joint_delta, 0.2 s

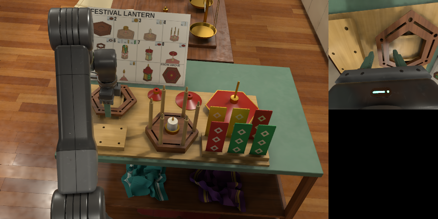R joints -37 51 80 0 49 99, 532 274 50, 0 0 -100, 88 48 0, 56. Torso joints 441. Base. Camera -237 -355 1039, 63 32 -71, 51 -86 6

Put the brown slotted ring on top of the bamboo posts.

R501514500500487499460 B500500500
